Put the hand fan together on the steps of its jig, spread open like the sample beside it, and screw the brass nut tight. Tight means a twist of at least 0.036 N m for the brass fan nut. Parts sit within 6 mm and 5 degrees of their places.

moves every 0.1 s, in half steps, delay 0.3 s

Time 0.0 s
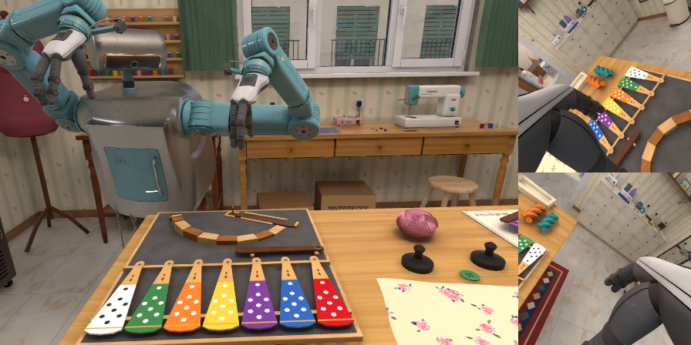C518 R399511424500600500477500403096t515488623i521606624m504606625e338482472 L491534425500600500523500597096t515512623i521394624m504394625e532535488

hold
R500494502 L500494502
R500478504e502488502 L500480502e498492490
R502460506498500500500e506474504 L502462504498500500500e498480486
R502448504e508464508 L502448504e498464490
R500448502e510462510 L500448502e498454492
R500456498e508464510 L498454498e500454496
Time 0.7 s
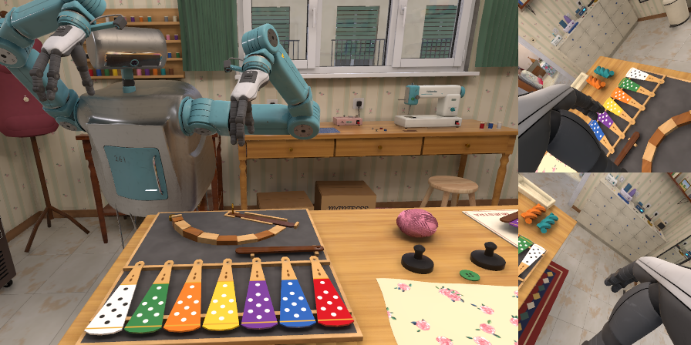C518 R399507425500600500477500403096t515488623i521606624m504606625e338481473 L491531425500600500523500597096t515512623i521394624m504394625e532534487

R500462498e506466510 L498460498e500458502
R500466498e506468508 L500464500e500460502
R498470496e504470506 L500468498e500464502
R498480494502500500500e500474502 L500480496502500500500e500472504
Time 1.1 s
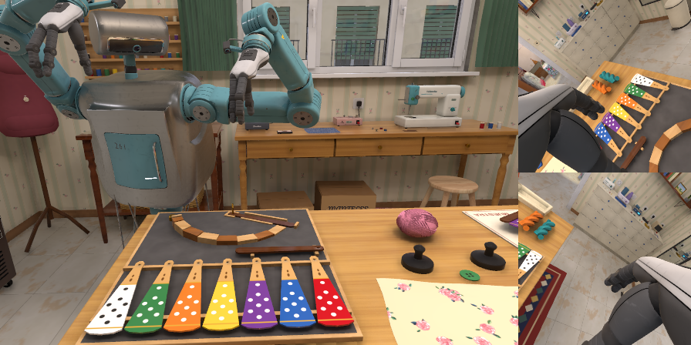C518 R400496425500600499477499403096t515488623i521606624m504606625e340471475 L491520426500600499523501597096t515512623i521394624m504394625e532523485

R498494496 L498494496e500486502
R500502498 Le500500500
hold
hold
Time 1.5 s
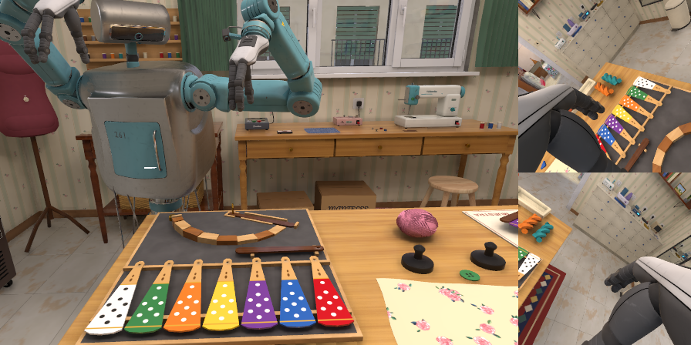C518 R399491425500600500477500403096t515488623i521606624m504606625e340466476 L491515426500600500523500597096t515512623i521394624m504394625e532517486

hold
B500502501
B501509505
B502520510
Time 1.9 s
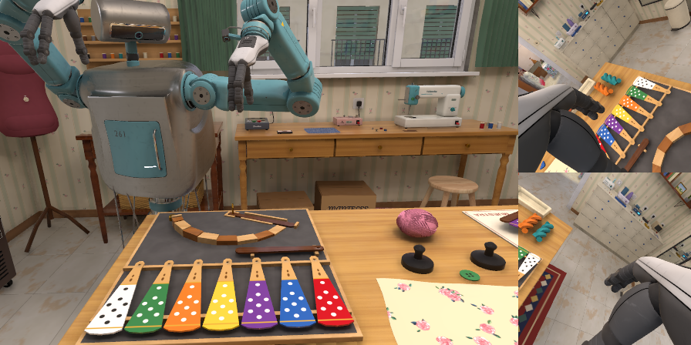C518 R399492424500600500477500403096t515488623i521606624m504606625e340466476 L491515425500600500523500597096t515512623i521394624m504394625e532518486

L506502498 B504531516
B505542522
B505550526
B506556529
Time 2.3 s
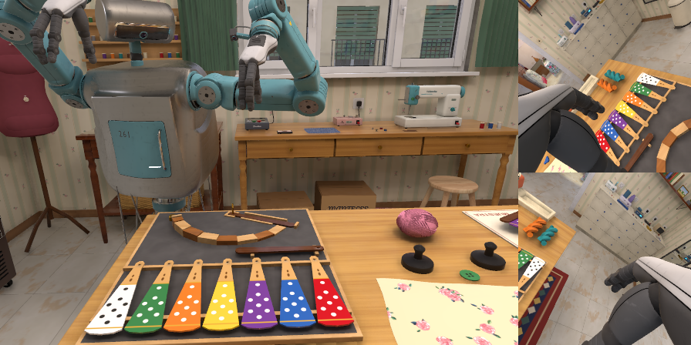C518 R410492422500600500480500402096t515488623i521606624m504606625e350466471 L501515425500600500520500598096t515512623i521394624m504394625e541518487

B506560532
B506563533
B506562533
B506559531
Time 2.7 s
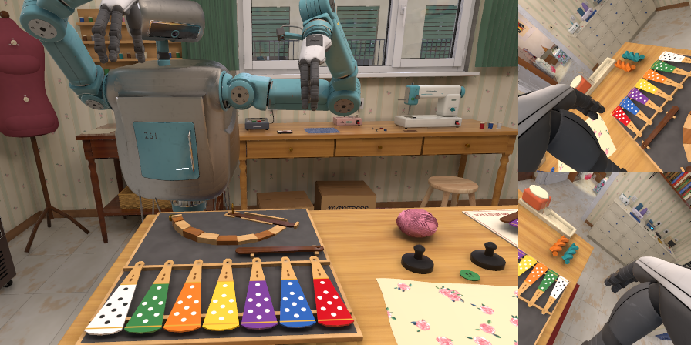C518 R445492415500600500489500401096t515488623i521606624m504606625e380466459 L535515426500600500511500599096t515512623i521394624m504394625e569518491

B505554528
B505548525
B504539521
B503529516
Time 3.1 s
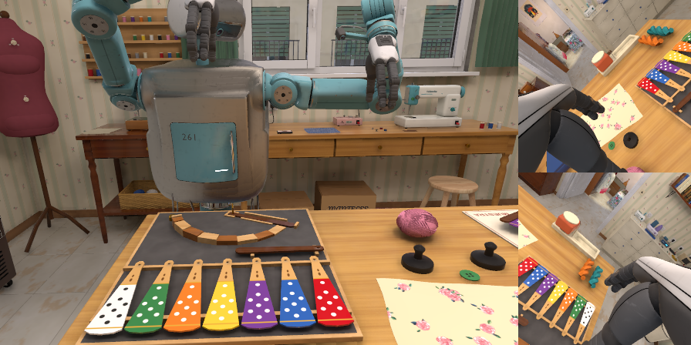C518 R483492411500600500498500400096t515488623i521606624m504606625e414466448 L572515431500600500502500600096t515512623i521394624m504394625e599518499

B502518510
hold
hold
hold
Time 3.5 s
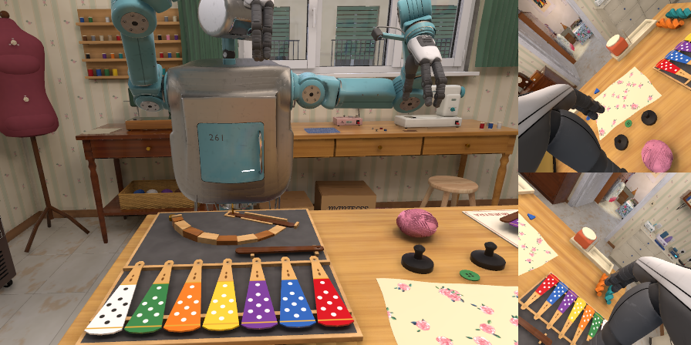C518 R502492410500600500503500400096t515488623i521606624m504606625e430466445 L590515435500600500497500600096t515512623i521394624m504394625e612518504

hold
hold
hold
hold
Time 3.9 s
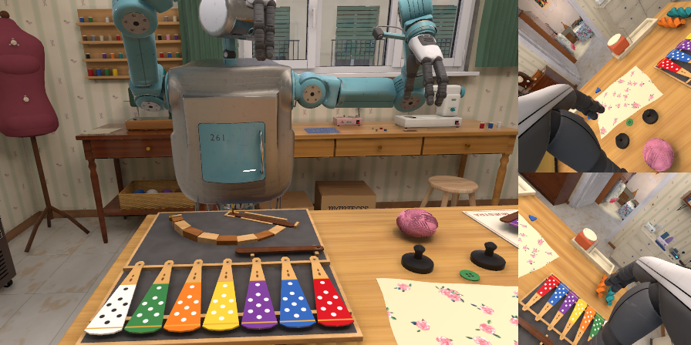C518 R502492410500600500503500400096t515488623i521606624m504606625e432466444 L590515436500600500496500600096t515512623i521394624m504394625e614518505

hold
L502502500
L502506498500502502500
L504510496502504504500
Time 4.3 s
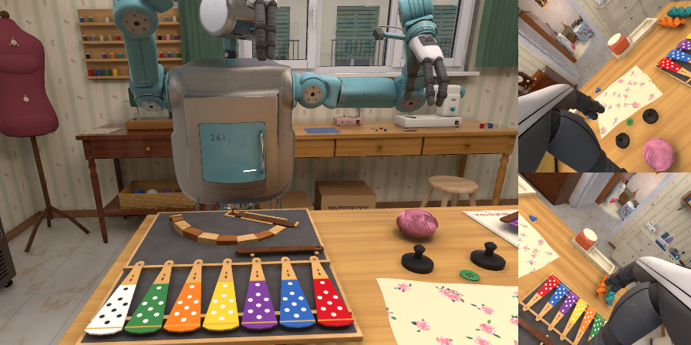C518 R503492410500600500503500400096t515488623i521606624m504606625e432466444 L590515436500600500496500600096t515512623i521394624m504394625e614518505

L506516494504506506500
L506522490504508508500e498522492
L506528488504512510500e498532492
L504534484502514512500e496532490
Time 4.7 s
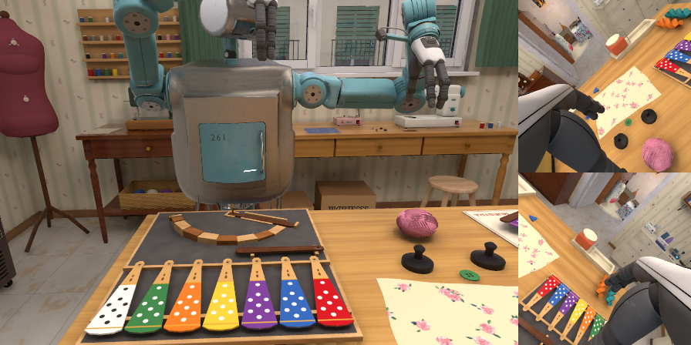C518 R503492410500600500503500400096t515488623i521606624m504606625e432466444 L591517435497600502499498600096t515512623i521394624m504394625e614519505

L502540480504516514500e494536486
L496544474502520516500e492538482
L491548470502524516500e490542476
L483552464500528518500e489542470
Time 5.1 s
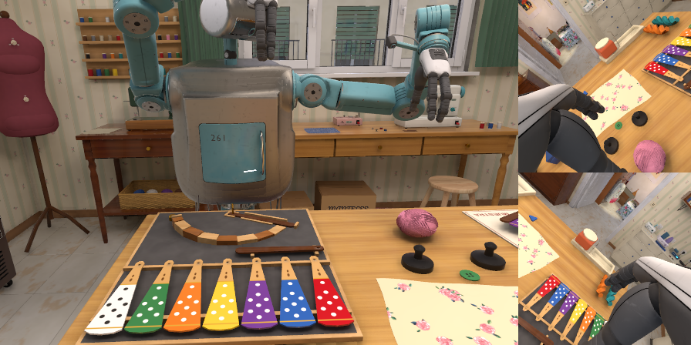C518 R503492410500600500503500400096t515488623i521606624m504606625e432466444 L592523432490599504508497600096t515512623i521394624m504394625e614524503

L473554457500530518500e487540464
L463554453498532518500e483540456
L453552447496536516500e479540448
L441552443494538514500
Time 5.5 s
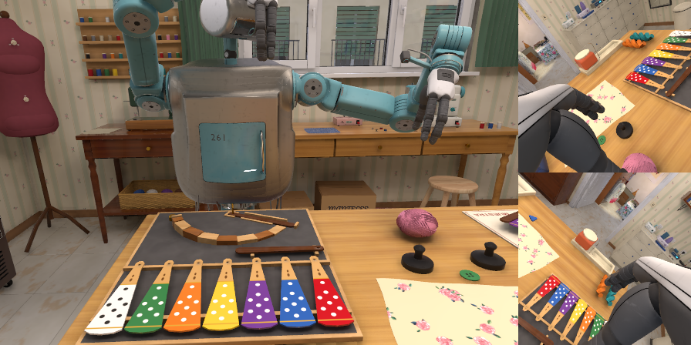C518 R503492410500600500503500400096t515488623i521606624m504606625e432466444 L589534425478597508527498596096t515512623i521394624m504394625e612533498

L429550441492540514500
L421544441492542512500e467522431
L413538440490542508500e467508431
L407532442488542504500e465500429
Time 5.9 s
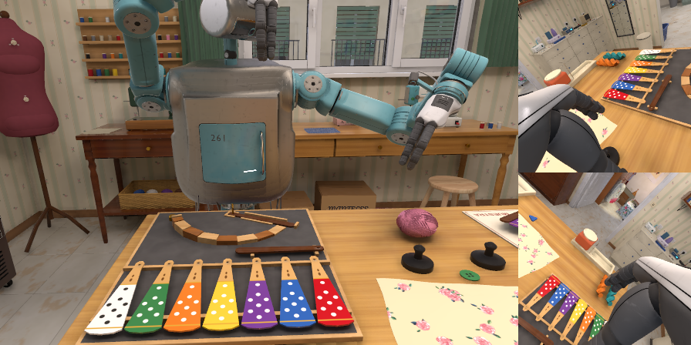C518 R503492410500600500503500400096t515488623i521606624m504606625e432466444 L575546412470594513555506583096t515512623i521394624m504394625e606542484

L405528448488542502500e463496429
L407524452486542498500e463488431
L409520456486540496500e461482433
L413516462486538494500e461476437
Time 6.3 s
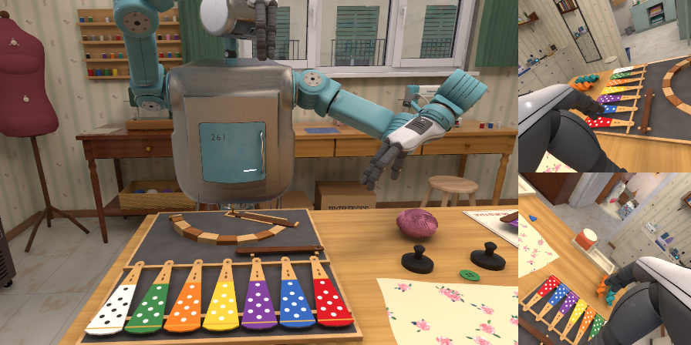C518 R503492410500600500503500400096t515488623i521606624m504606625e432466444 L556553400471594516578514561096t515512623i521394624m504394625e598543468

L421514467486534492500e461470443
L431510469484532488500e463468449
L440508473484528488500e465466455
L448508477486526488500e469466461
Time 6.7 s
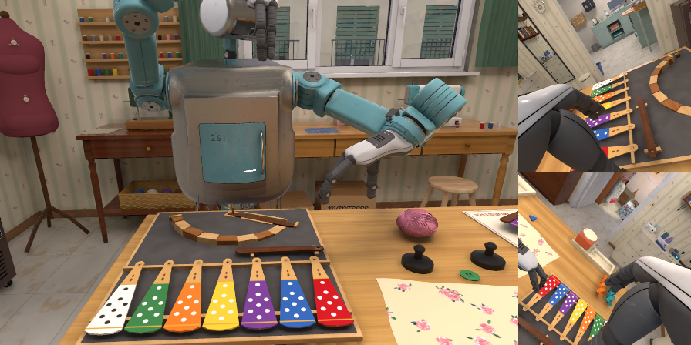C518 R503492410500600500503500400096t515488623i521606624m504606625e432466444 L538557391480597514593515535096t515512623i521394624m504394625e590538454

L458504479488522488500e471466467
L466504481488518488500e474470474
L474502486490516488500e480472480
L482500490492512490500e484476484
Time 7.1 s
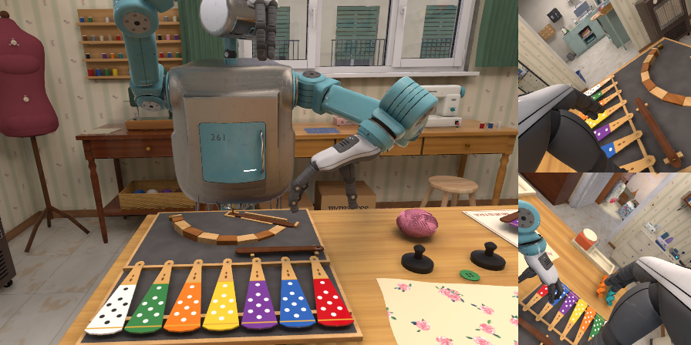C518 R503492410500600500503500400096t515488623i521606624m504606625e432466444 L527559386491599507599508514096t515512623i521394624m504394625e582531446

L488500490494508494500e488482488
L494500492496506496500
L496500498498504498500
hold
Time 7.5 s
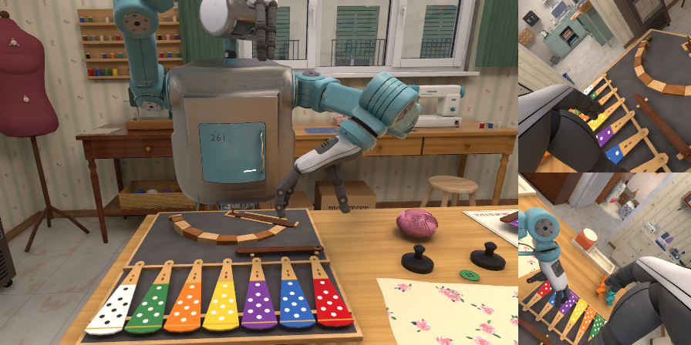C518 R503492410500600500503500400096t515488623i521606624m504606625e432466444 L523559383499600502600501505096t515512623i521394624m504394625e579526442

L500500500
hold
hold
hold
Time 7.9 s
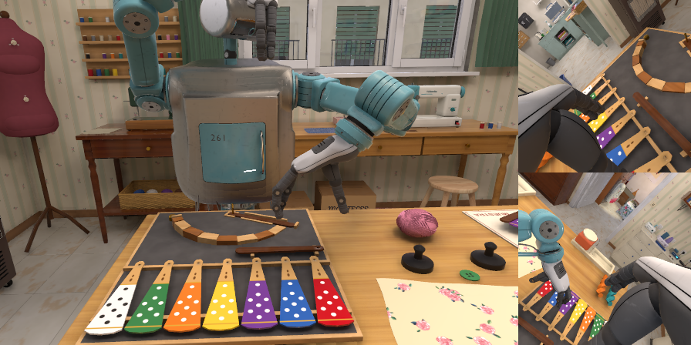C518 R503492410500600500503500400096t515488623i521606624m504606625e432466444 L523559382500600500600500503096t515512623i521394624m504394625e578525441

R504502502502500498500
R508506502504500492500
R516512504508500486500e492504496
R522516508514500480500e490504494
R528516515518500474500e488506492
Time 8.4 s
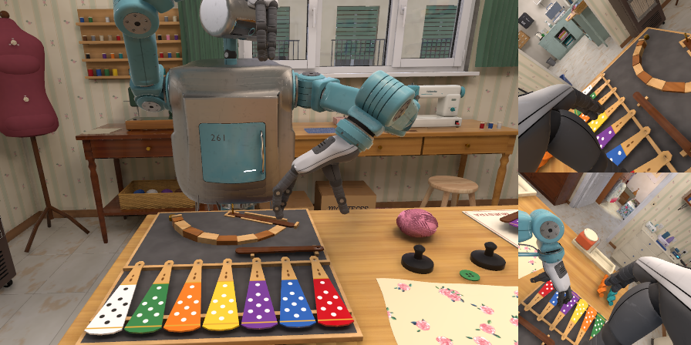C518 R503492411501600501503501400096t515488623i521606624m504606625e432466444 L523559382500600500600500503096t515512623i521394624m504394625e578525441

R536518519523502468500e484510490
R540518521529504463500e482512488
R544514527535506459500e480514486
R547510533543510453500e478516484
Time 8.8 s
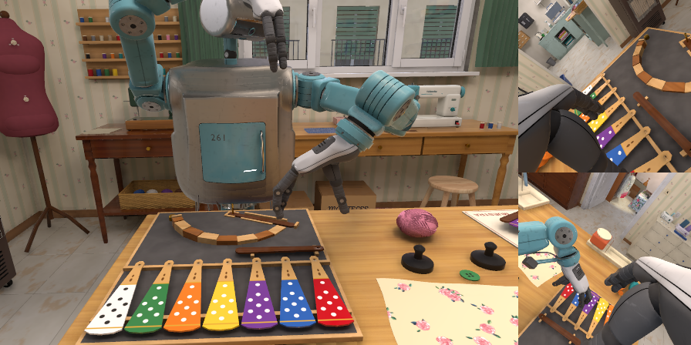C518 R510496414521597514504514401096t515488623i521606624m504606625e430468442 L523559382500600500600500503096t515512623i521394624m504394625e578525441

R549502535551514449500e476520482
R547490533559518447500e472524481
R545478531565524445500e470526481
R542466525575530443500e468530479
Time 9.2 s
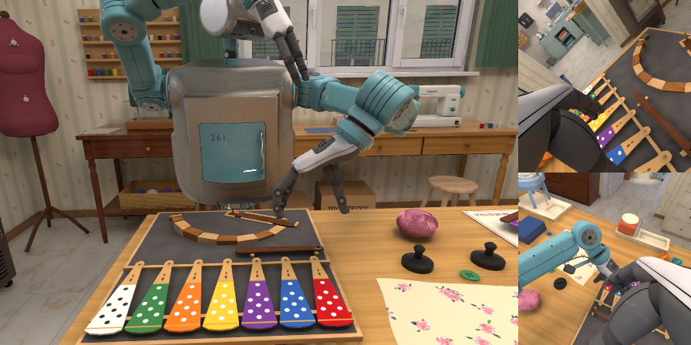C518 R522497422552576539507542409096t515488623i521606624m504606625e425471439 L523559382500600500600500503096t515512623i521394624m504394625e578525441

R534454515585532442500e468530479
R524444496593536442500e464528483
R513438472601542444500e462534483
R499440448609544446500e462538483
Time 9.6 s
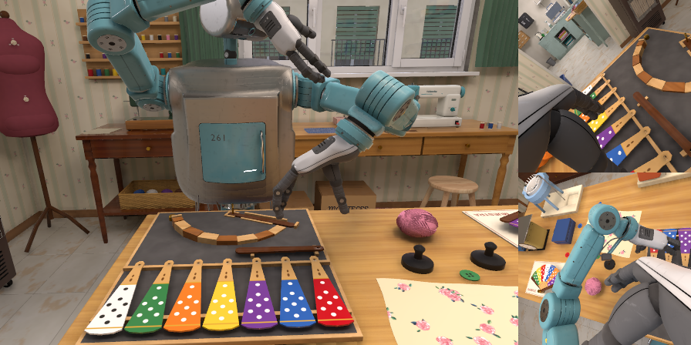C518 R531489427580529552514575435096t515488623i521606624m504606625e421476436 L523559382500600500600500503096t515512623i521394624m504394625e578525441

R485448424617546448500e460540485
R470464399623548448500e460542487
R452490381629550450500
R434522365633552450500
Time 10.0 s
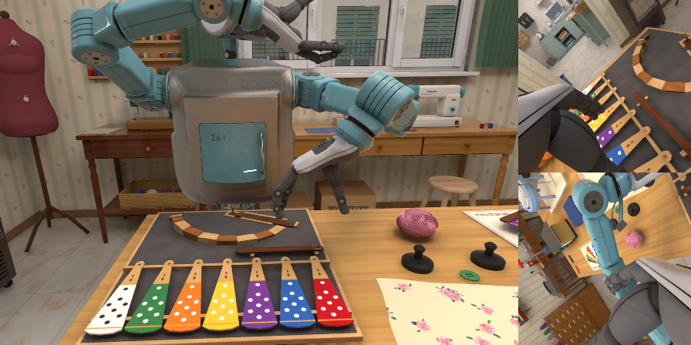C518 R532473416589457511543590504096t515488623i521606624m504606625e411484432 L523559382500600500600500503096t515512623i521394624m504394625e578525441

R419554358633556450500
R405588360631560452500
R388620370627566454500e462540499
R374646384619572460500e464546499
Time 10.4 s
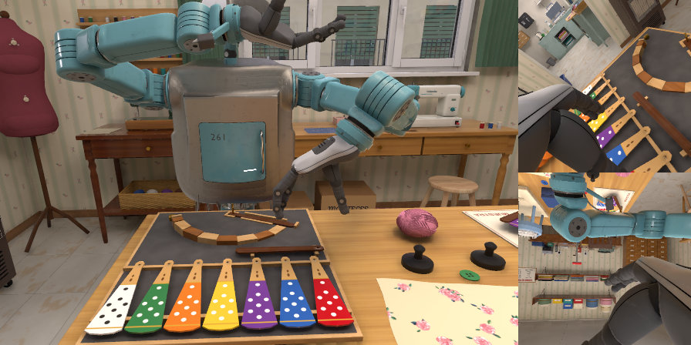C518 R518476385559457432580537547096t515488623i521606624m504606625e403493430 L523559382500600500600500503096t515512623i521394624m504394625e578525441

R364664406609576472500e468544501
R359664429596574486500e476538502
R363652457584566502500e482532502
R370636480576552517500e486530502
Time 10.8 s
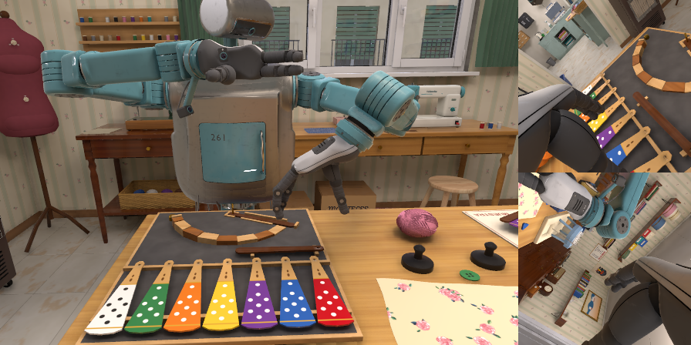C518 R490509359509525404598483505096t515488623i521606624m504606625e395503430 L523559382500600500600500503096t515512623i521394624m504394625e578525441

R386616498570534525500e494526500
R402598514564516527500e496524500
R419580529562500525500e498520500
R437564537560486517500e502520498
